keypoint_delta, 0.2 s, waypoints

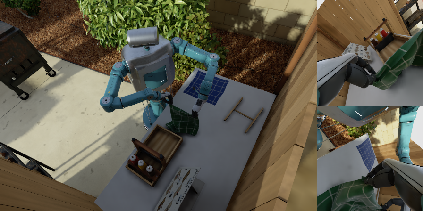R -78 1149 823, 39 86 -32, 64 -1 77, 0, tips 20 50 123, 23 58 128, 5 36 118. L 92 1150 706, -9 98 -16, 49 19 85, 0, tips 18 -45 121, 23 -56 126, 5 -36 119. Base. Camera 1330, -12 81 58, 99 15 0

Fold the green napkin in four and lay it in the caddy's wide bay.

R536556546488508508488508508t499527485i496476490m499498499 L530560549500500502500500502t501480489i496523489m500499501 B500500500
